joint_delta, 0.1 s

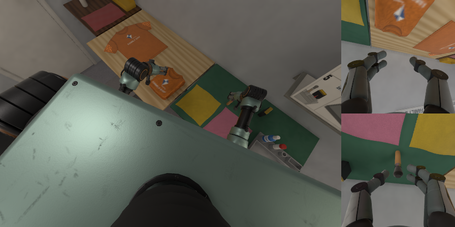R joints 12 -4 87 -6 -77 -85, 574 -223 134, 38 -4 -93, 9 100 0, 38, tips 0 -28 146, 12 27 147, -12 27 146. L joints -14 18 131 9 -71 -78, 485 278 275, 71 0 -71, 0 100 0, 50, tips 0 34 146, 12 -33 147, -12 -33 147. Torso joints 885. Base. Camera 100 23 817, 28 14 -95, 43 -90 0

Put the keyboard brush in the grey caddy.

R506503474503520504500t500500500i500500500m500500500 L501499499500500499500t500500500i500500500m500500500 B500500500
